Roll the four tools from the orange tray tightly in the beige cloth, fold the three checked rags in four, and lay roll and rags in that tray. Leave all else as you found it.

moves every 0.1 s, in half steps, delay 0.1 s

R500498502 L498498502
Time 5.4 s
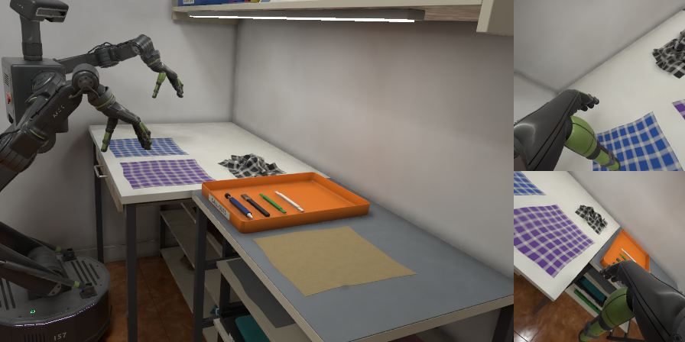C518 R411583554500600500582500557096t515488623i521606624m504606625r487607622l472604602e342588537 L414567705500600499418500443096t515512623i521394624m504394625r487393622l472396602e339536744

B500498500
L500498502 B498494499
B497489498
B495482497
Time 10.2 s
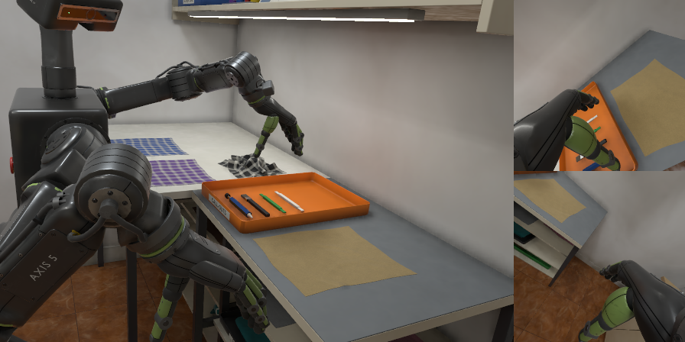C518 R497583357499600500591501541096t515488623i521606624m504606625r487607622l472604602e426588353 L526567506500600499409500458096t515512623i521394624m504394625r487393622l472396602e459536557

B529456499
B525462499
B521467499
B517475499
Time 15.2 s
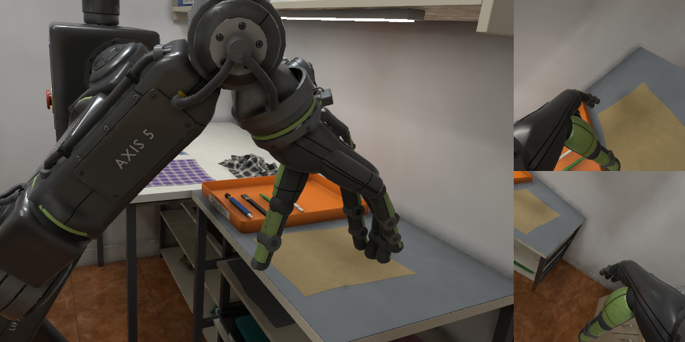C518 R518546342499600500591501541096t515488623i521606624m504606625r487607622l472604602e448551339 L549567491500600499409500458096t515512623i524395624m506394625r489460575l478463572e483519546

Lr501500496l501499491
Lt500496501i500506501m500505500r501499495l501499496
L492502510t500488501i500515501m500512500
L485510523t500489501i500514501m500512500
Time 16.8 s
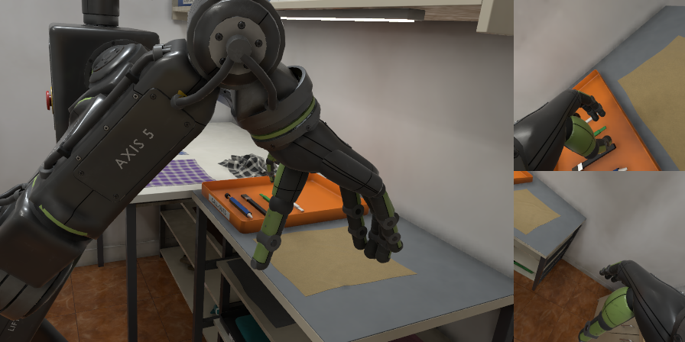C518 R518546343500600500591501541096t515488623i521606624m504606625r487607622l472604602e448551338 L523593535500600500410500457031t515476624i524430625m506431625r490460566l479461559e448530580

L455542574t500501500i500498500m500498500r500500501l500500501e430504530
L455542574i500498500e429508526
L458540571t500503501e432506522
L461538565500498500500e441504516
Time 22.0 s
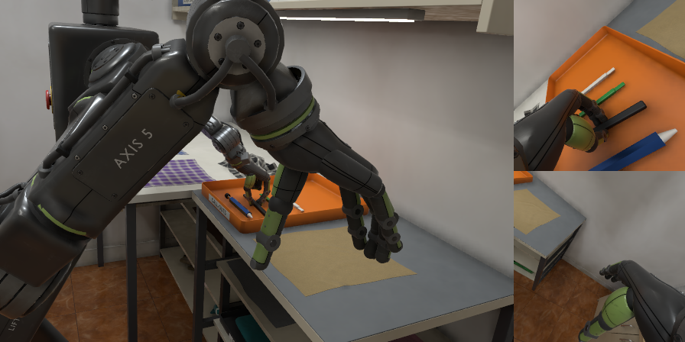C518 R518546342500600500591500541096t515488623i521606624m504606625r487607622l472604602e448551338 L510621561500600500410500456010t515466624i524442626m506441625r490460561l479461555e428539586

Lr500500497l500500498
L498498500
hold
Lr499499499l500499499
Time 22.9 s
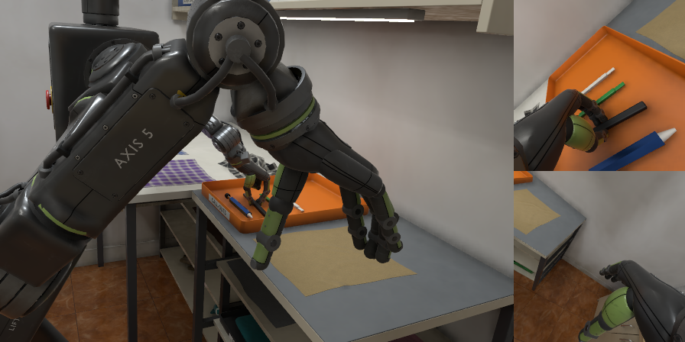C518 R518546342500600500591501541096t515488623i521606624m504606625r487607622l472604602e448551338 L510620561500600500410500456010t515466624i524442626m506441625r490459557l478459551e428539586

L498474498r500498499e499484504
L501464494e501480504
L503456488e503482503
L507452477e510482502
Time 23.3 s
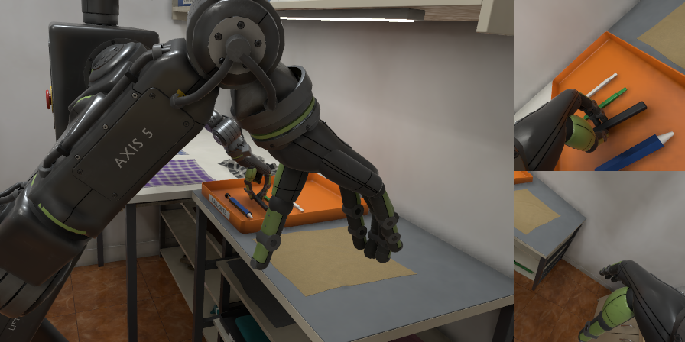C518 R518546342500600500591501541096t515488623i521606624m504606625r487607622l472604602e448551338 L510614559500600500410500456010t515466624i524442626m506441625r490457556l478459551e428536586

L514452464
L522464447
L527478432500502500500
L531490421
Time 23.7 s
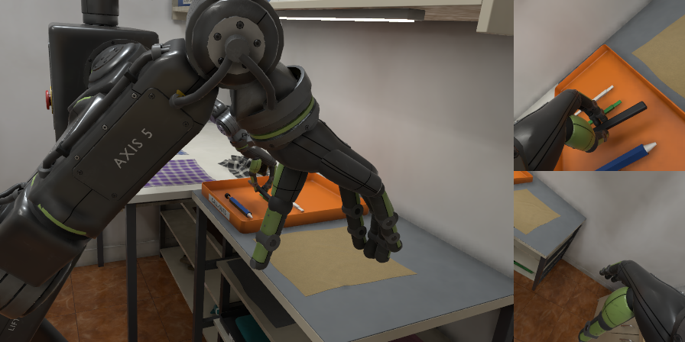C518 R518546342500600500591500541096t515488623i521606624m504606625r487607622l472604602e448551338 L515605548500600500410500456010t515466624i524442626m506441625r490457556l478459551e436534585

L535496415e575516467
L535500413e578516460
L535498413500502498500e577512455
L535498413
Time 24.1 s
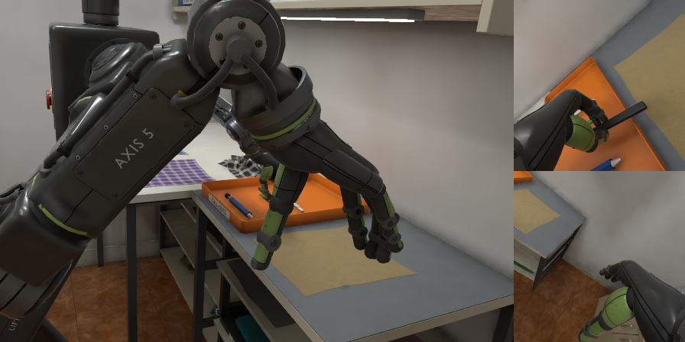C518 R518546342499600500591501541096t515488623i521606624m504606625r487607622l472604602e448551338 L521605532500600500410500457010t515466624i524442626m506441625r490457556l478459551e448537579

L535498415500502500500
L535502415
L534504417e563516436
L531508423500502498500e554512438
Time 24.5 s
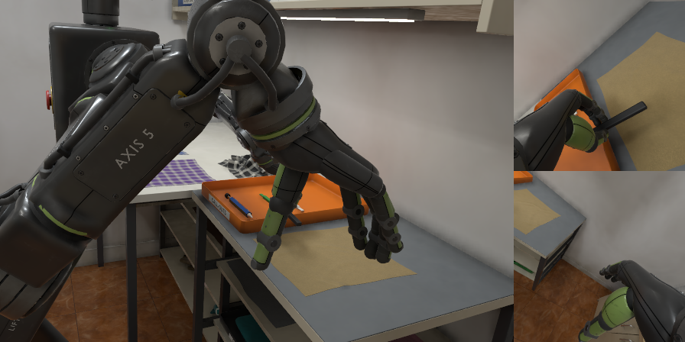C518 R518546342500600500591501541096t515488623i521606624m504606625r487607622l472604602e448551338 L529606513499600500409499458010t515466624i524442626m506441625r490457556l478459551e463541567

L530512427e548514437
L529516431e543520434
L529518433e537520434
L528518437498502500500e532516435
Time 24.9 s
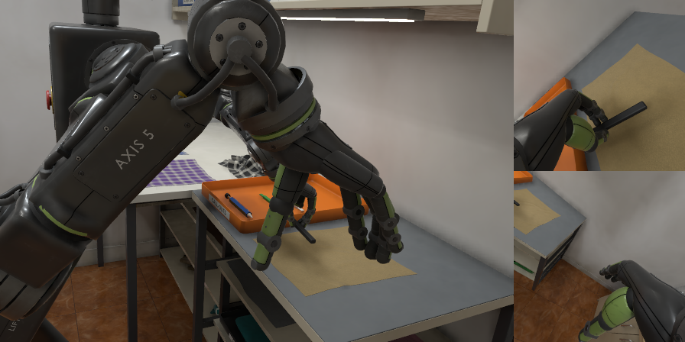C518 R518546342500600500591501541096t515488623i521606624m504606625r487607622l472604602e448551338 L537609495500600500409500459010t515466624i524442626m506441625r490457556l478459551e475545550

L525516442
L518510457
L512504472
L504500489500500498500
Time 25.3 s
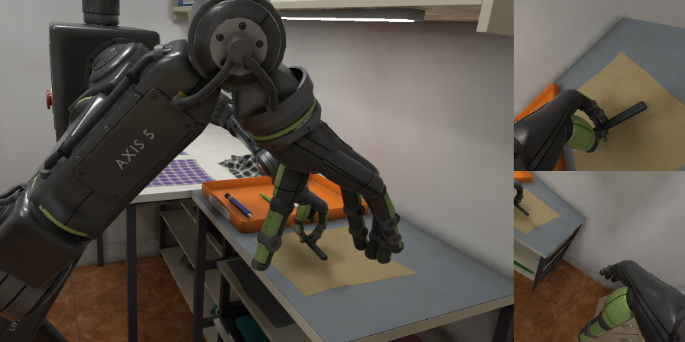C518 R518546342499600500591501541096t515488623i521606624m504606625r487607622l472604602e448551339 L542612486499600500409499459010t515466624i524442626m506441625r490457556l478459551e479547542

hold
hold
hold
hold
hold
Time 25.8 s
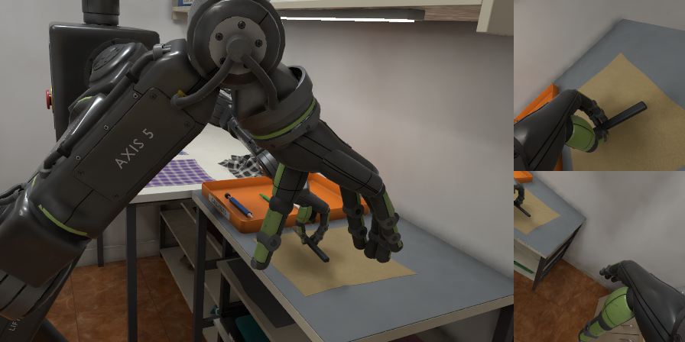C518 R518546342500600500591501541096t515488623i521606624m504606625r487607622l472604602e448551339 L542612485500600500409500459010t515466624i524442626m506441625r490457556l478459551e480548540

L498504500500498500500
L498510502500496500500
L498518502500494500500
L500524502500492500500
L498524500500492500500
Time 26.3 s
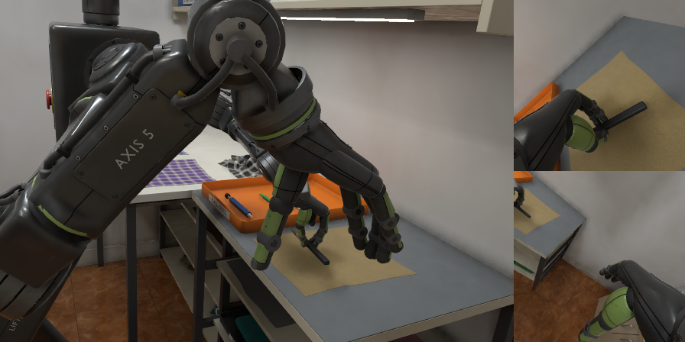C518 R518546342500600500591501541096t515488623i521606624m504606625r487607622l472604602e448551339 L542615485500600500410500457010t515466624i524442626m506441625r490457556l478459551e479549539

L498520500
L498516502
L500512502500498500500
L498508502
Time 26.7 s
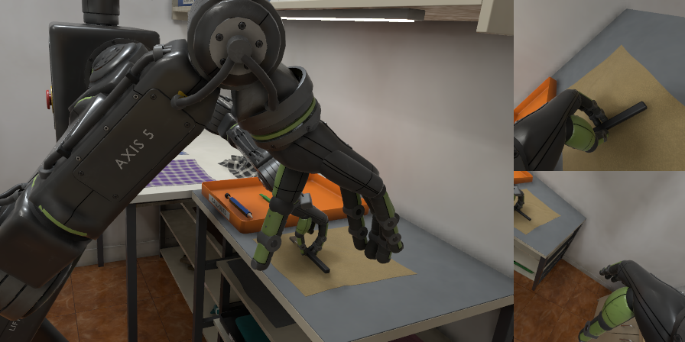C518 R518546342500600500591501541096t515488623i521606624m504606625r487607622l472604602e448551339 L542620485500600500411500454010t515466624i524442626m506441625r490457556l478459551e479552536

L498504500
hold
hold
L498498502t502490497i499506498m499506498
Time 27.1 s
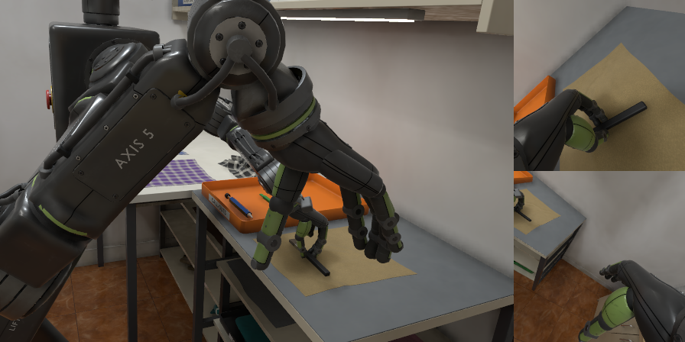C518 R518546342500600500591501541096t515488623i521606624m504606625r487607622l472604602e448551339 L542621485500600500412500453010t515466624i524442626m506441625r490457556l478459551e479553536

hold
hold
hold
Lt501495499i500503499m500502499
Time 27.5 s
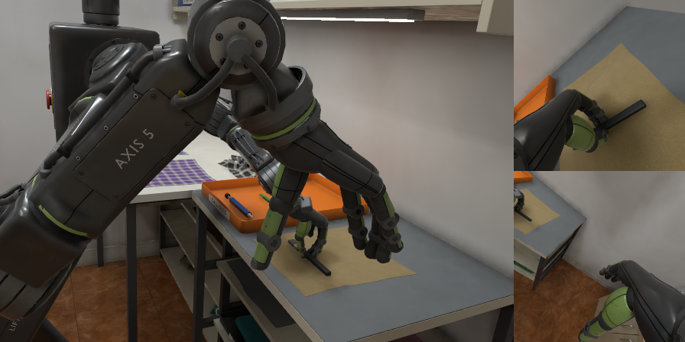C518 R518546342500600500591501541096t515488623i521606624m504606625r487607622l472604602e448551339 L542621485500600500412500453010t515467624i524442626m506442625r490457556l478459551e479553536

Lt499500500i500501500m501500500
Lt500502500i500498500m500498500
Lt500504500i500495500m500496500
Lt500510500i500488500m499488500r500501502l500501501
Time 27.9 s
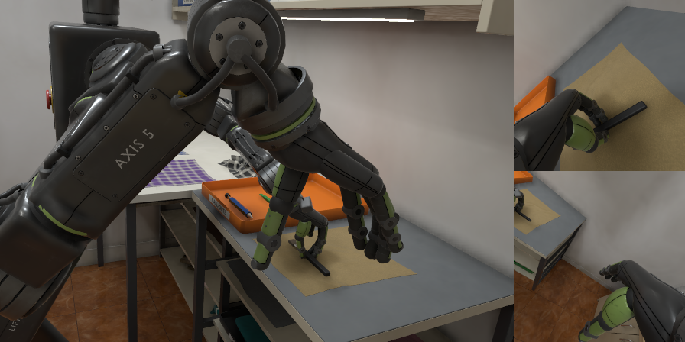C518 R518546342500600500591501541096t515488623i521606624m504606625r487607622l472604602e448551339 L542621485500600500412500453012t515469624i524442626m506441625r490457556l478459551e479553536

Lt500511500i500486500m500488500r500503503l501503503
Lt500507500i500490500r500502506l500502505
Lr500501504
Lr500500503l500500502
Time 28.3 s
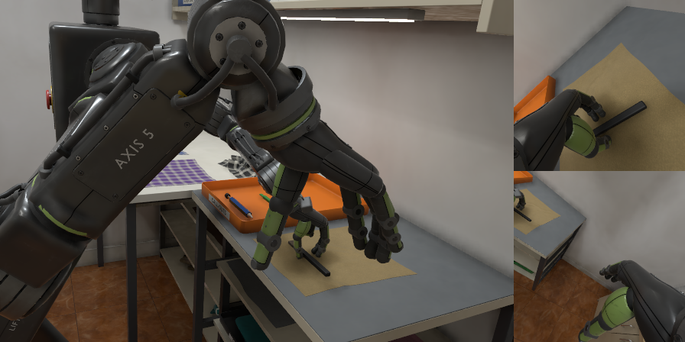C518 R518546342500600500591501541096t515488623i521606624m504606625r487607622l472604602e448551339 L542621485500600500412500453036t515479624i524428626m506428625r490460560l478461555e479553536

Lr500500502l500499503
Lr500500502
Lr500500502
L498496502r500500502l501500501
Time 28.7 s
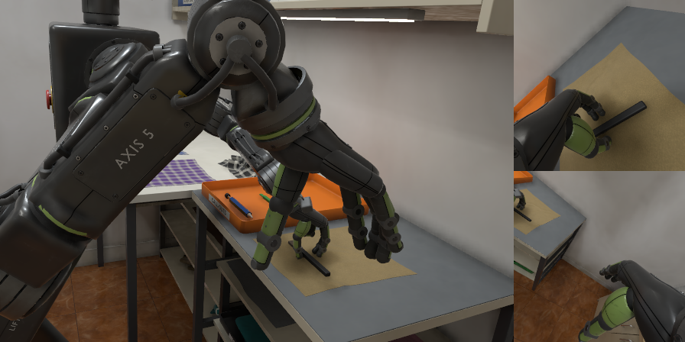C518 R518546342500600500591501541096t515488623i521606624m504606625r487607622l472604602e448551339 L542621485500600500412500453036t515479624i524427626m506428625r490459563l478460558e479553536

L498492502r500500502l501500501
L497486503r500500502e505488503
L497478503l500501501
L497472505
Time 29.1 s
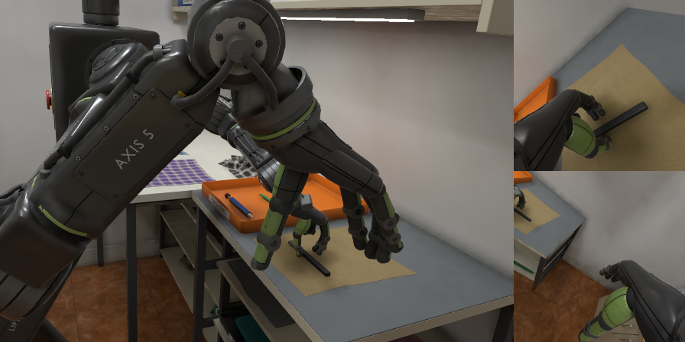C518 R518546342500600500591501541096t515488623i521606624m504606625r487607622l472604602e448551338 L542619485500600500412500453036t515479624i524427626m506428625r490460566l479460559e479551537

L497466505
L495470505500502500500
L497478503
L498486502
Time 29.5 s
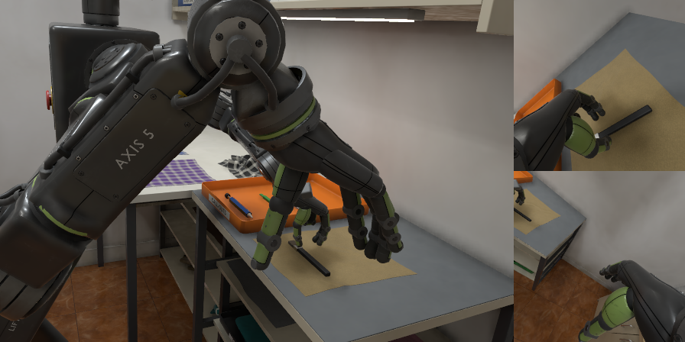C518 R518546342500600500591501541096t515488623i521606624m504606625r487607622l472604602e448551338 L541613486500600500411500454036t515479624i524427626m506428625r490460566l478461560e480549539

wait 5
L498498502
hold
hold
L491494512
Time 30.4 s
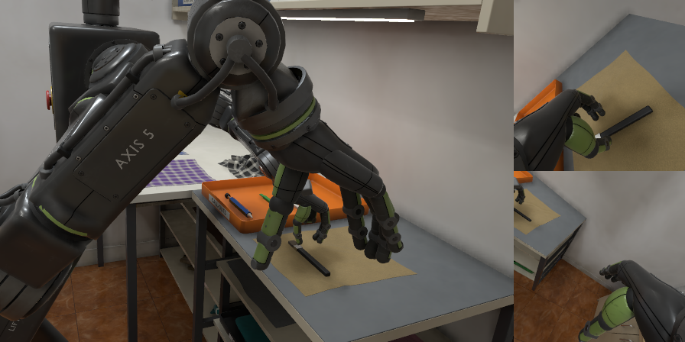C518 R518546342500600500591501541096t515488623i521606624m504606625r487607622l472604602e448551338 L541613486500600500411500454036t515479624i524427626m506428625r490460566l478461560e480549539

L484486525
L477476542e486482544
L468470554e479476557
L461468567e469476567
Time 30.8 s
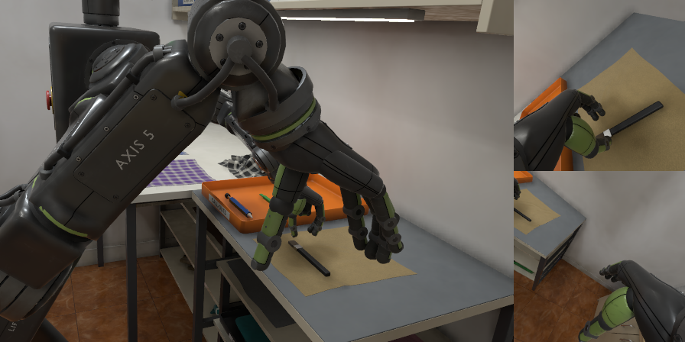C518 R518546342499600500591501541096t515488623i521606624m504606625r487607622l472604602e448551338 L537608494500600500411500454036t515479624i524427626m506428625r490460566l478461560e476545548

L456472572500502500500e460478571
L453480574e454482570
L451488573e449484567
L449494573
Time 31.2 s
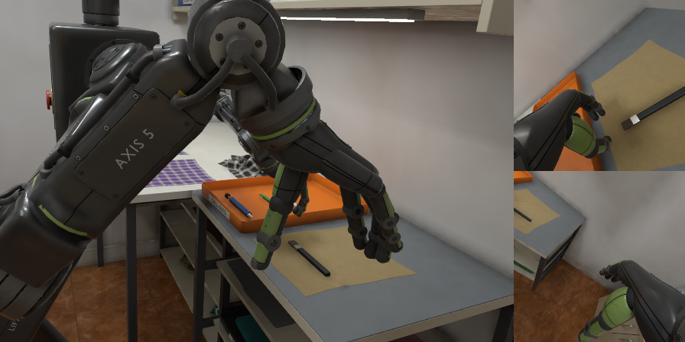C518 R518546343500600500591501541096t515488623i521606624m504606625r487607622l472604602e448551338 L527604509500600500411500455036t515479624i524427626m506428625r490460566l478461560e466541564

L449496575
L447500574
L447498574e429482554
L447498574e425478551
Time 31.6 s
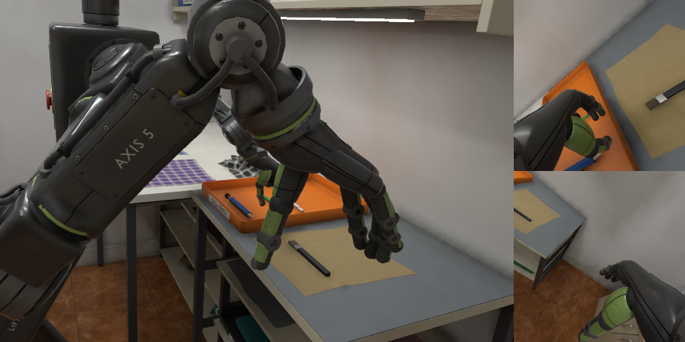C518 R518546342500600500591501541096t515488623i521606624m504606625r487607622l472604602e448551338 L518604523500600500411500455036t515479624i524427626m506428625r490460566l478461560e455540574

L449498575e420480546
L449502573498502502500e416484539
L450504571e418482531
L453512564e425486525
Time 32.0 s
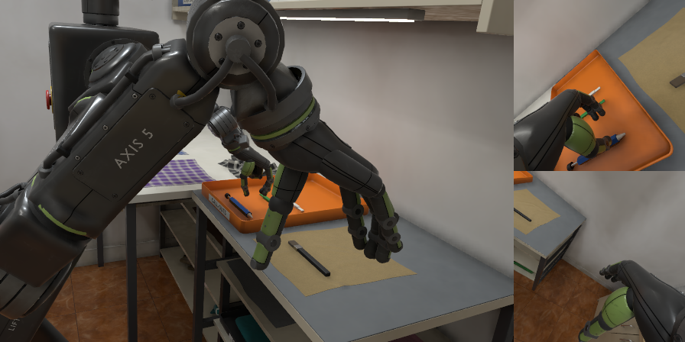C518 R518546342500600500591500541096t515488623i521606624m504606625r487607622l472604602e448551338 L507604539500600500411500455036t515479624i524427626m506428625r490460566l478461560e438536584

L461520557e437490517
L469528547
L477532540
L486528528
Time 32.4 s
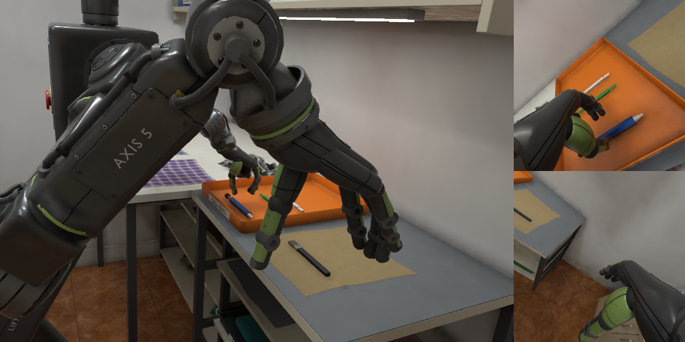C518 R518546342500600500591500541096t515488623i521606624m504606625r487607622l472604602e448551338 L499609550500600499410500456036t515479624i524427626m506428625r490460566l478461560e424534588

L490520516
L494510509
hold
hold
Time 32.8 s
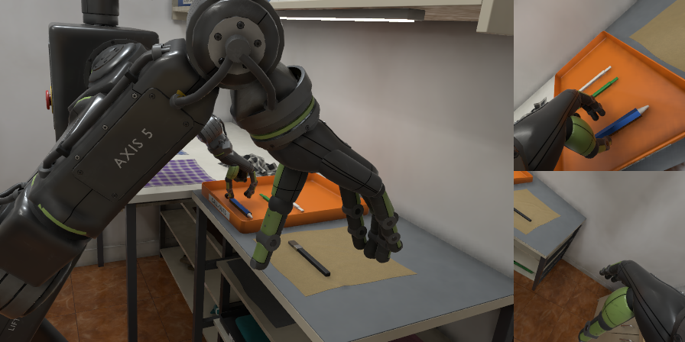C518 R518546342500600500591500541096t515488623i521606624m504606625r487607622l472604602e448551338 L497613554500600500411500455036t515479624i524427626m506428625r490460566l478461560e420535588

hold
hold
hold
L502498500
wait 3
L500504502
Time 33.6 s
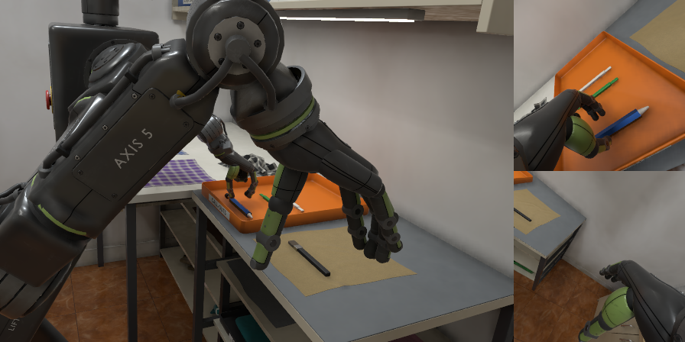C518 R518546342500600500591500541096t515488623i521606624m504606625r487607622l472604602e448551338 L498613553500600500411500455036t515479624i524427626m506428625r490460566l478461560e420535588

L500508502
L500516502
L500522500
L500524500
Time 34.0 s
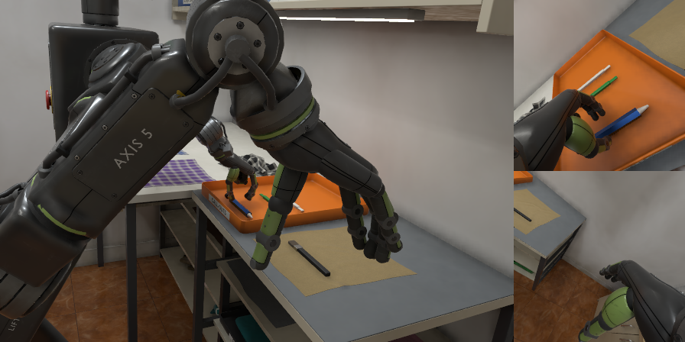C518 R518546342500600500591500541096t515488623i521606624m504606625r487607622l472604602e448551338 L498615554500600500411500455036t515479624i524427626m506428625r490460566l478461560e421536588

L500524502
L500518502
L500512502
hold
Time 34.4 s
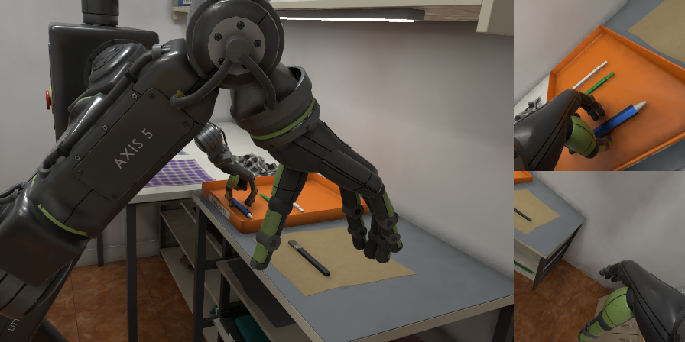C518 R518546342500600500591500541096t515488623i521606624m504606625r487607622l472604602e448551338 L498620554500600500411500455036t515479624i524427626m506428625r490460566l478461560e422538587

hold
hold
Lt500495500i500506500m500505500
hold
Lt500495500i500506500
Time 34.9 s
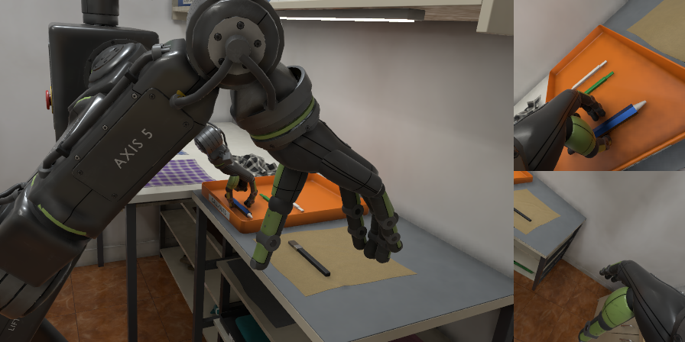C518 R518546342500600500591500541096t515488623i521606624m504606625r487607622l472604602e448551338 L498620554500600500411500455029t515476624i524432626m506431625r490460566l478461560e422538587

Lt500496500i500506500m500505500
Lt500496500i500506500m500505500
Lt500496500i500506500m500505500
Lt500496500i500507500m500505500
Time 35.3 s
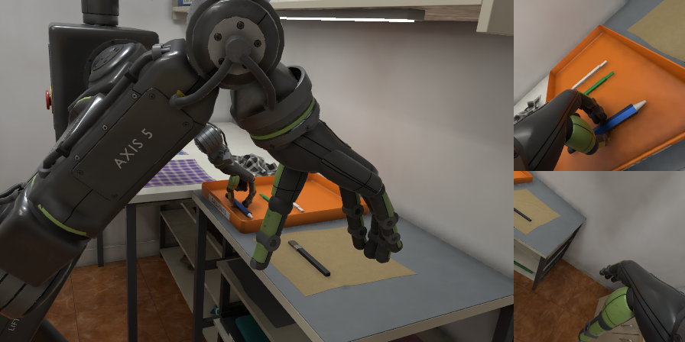C518 R518546342500600500591500541096t515488623i521606624m504606625r487607622l472604602e448551338 L498620554500600500411500455019t515471624i524438626m506437625r490460566l478461560e422538587

Lt500496500i500507500m500505500
Lt500501500i499501499m500505500
Li499500499m500505500
Lt500494498i499505498m500501499
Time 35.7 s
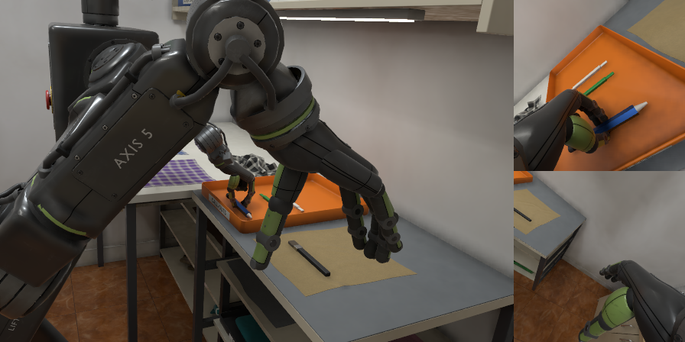C518 R518546342500600500591500541096t515488623i521606624m504606625r487607622l472604602e448551338 L498620554500600500411500455016t515472625i524441626m506441626r490460566l478461560e422538587

Lt501488497i499508498m500501498r500500498l501499498
Li499507499r500500497
Lt501490498m500502499l501500497
Lr500500497l500500498
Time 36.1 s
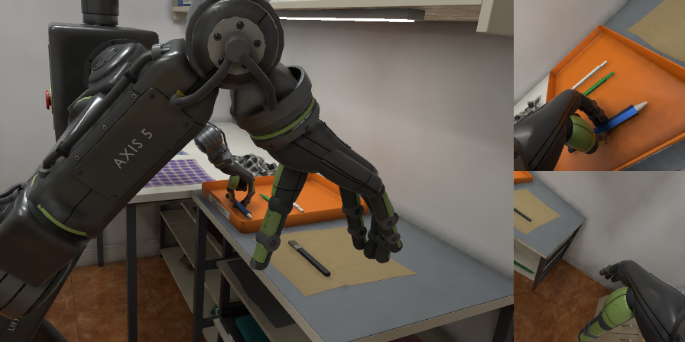C518 R518546342500600500591500541096t515488623i521606624m504606625r487607622l472604602e448551338 L498620554500600500411500455013t515470624i524442626m506441624r490459564l479460558e422538587

Lr500500497l500500498
hold
Li499507498r500499498l500499498
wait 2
L500498500
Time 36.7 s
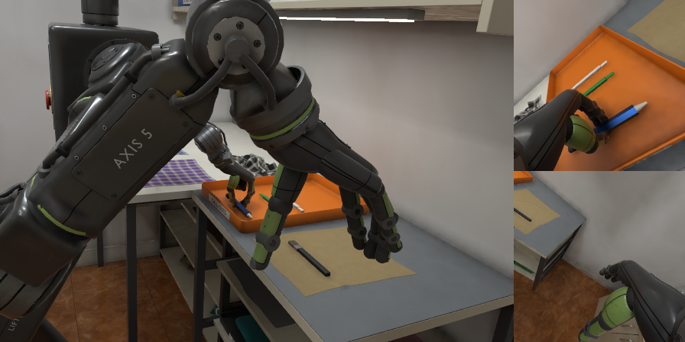C518 R518546342500600500591500541096t515488623i521606624m504606625r487607622l472604602e448551338 L498620554500600500411500455013t515470624i524443626m506442625r490459560l479460555e422538587

L500494500
L500486502
L500478502
L503468497i499506498m500502500
